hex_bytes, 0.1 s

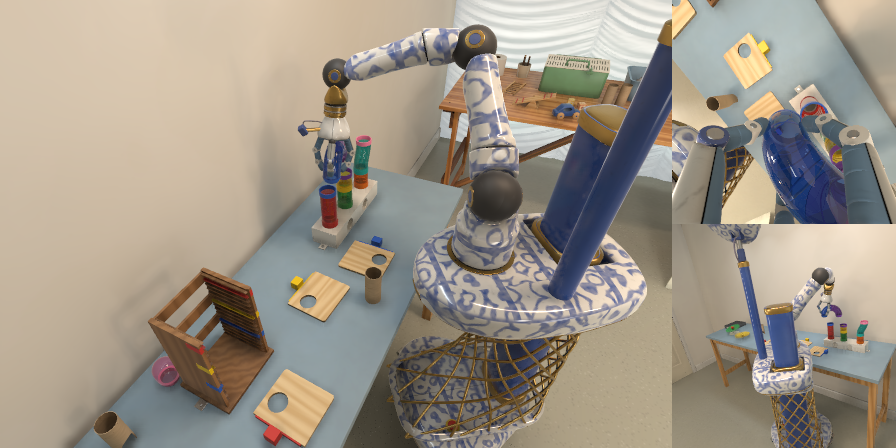R -41 607 949, -11 97 -20, 8 21 97, 44, tips 0 -27 146, 27 16 146, -28 17 146. Base. Camera 903, -3 65 76, 100 5 0

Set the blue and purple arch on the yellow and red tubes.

82C89D8358178128E8CB0800800800800800800800800800800800800
